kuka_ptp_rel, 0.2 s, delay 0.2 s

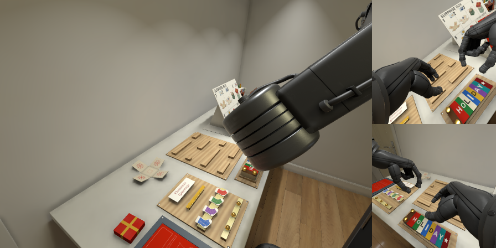R joints -1 62 -53 123 8 -18 82, 319 -119 978, -8 63 -77, 99 16 3, 15, tips 12 20 105, 13 59 105, 5 36 63, -8 34 55, -18 33 49. L joints 44 33 -98 120 -3 -63 95, 352 -29 980, 1 -31 -95, -95 28 -10, 21, tips 13 -23 105, 20 -56 105, 5 -56 105, -8 -34 55, -18 -33 50. Torso joints 931. Base. Camera 236 597 1296, 49 -76 -42, -84 -55 2

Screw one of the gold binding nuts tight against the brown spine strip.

R: PTP_REL {A1 0.01, A2 0.05, A3 0.01, A4 0.08, A5 0.03, A6 -0.04, A7 0.02}
R: GRIP(15.1)
L: PTP_REL {A1 2.82, A2 -0.85, A3 -6.51, A4 -1.24, A5 -1.22, A6 0.33, A7 -0.75}
L: GRIP(20.7)
